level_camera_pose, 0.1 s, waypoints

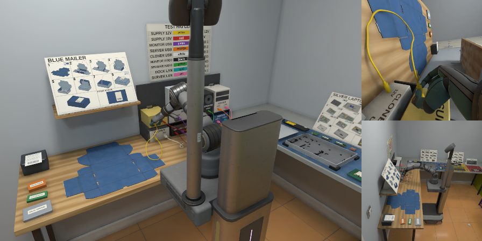R -173 629 1367, -29 82 50, -86 0 -50, 2, tips 16 27 90, 16 47 91, 6 38 52. Base. Camera 753, 0 40 92, 100 1 0
R457657592471582550414500450002t500500500i500500500m500500500 B500500500

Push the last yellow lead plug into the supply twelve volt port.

R456657593470582549414500448000t501513493i502490494m500499501 B501500500
